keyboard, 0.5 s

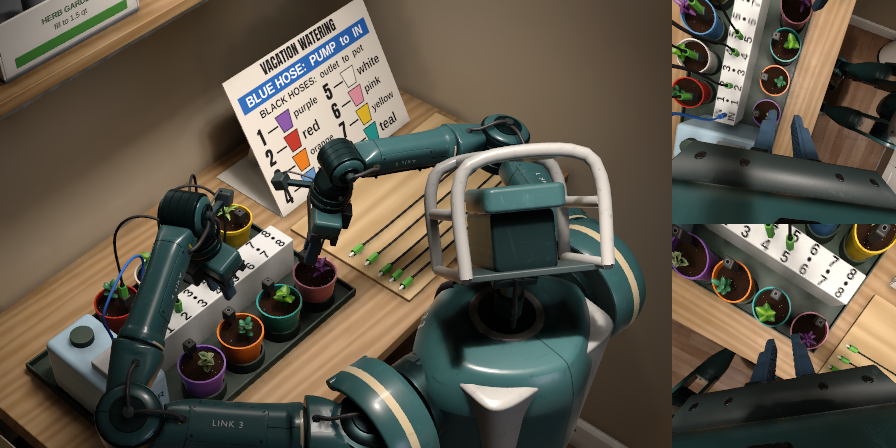R -35 1307 1293, -24 97 0, -5 -1 100, 22. L -172 1229 1136, 16 96 21, 80 0 -61, 22. Base. Camera 1488, 0 69 72, 100 -1 0

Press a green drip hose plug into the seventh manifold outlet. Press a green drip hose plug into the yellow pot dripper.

B 7 -23 -2.0
